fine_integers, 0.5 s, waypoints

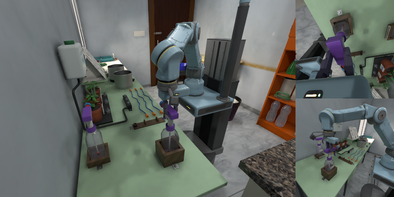R 511 446 246, -1 2 -100, 100 -4 -1, 29. Camera 715 845 523, -28 -85 -45, -94 33 -4
51083,44586,24642,-22501,-21617,-85,2858

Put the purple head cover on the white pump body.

51128,44645,24529,-22490,-21619,-4,129
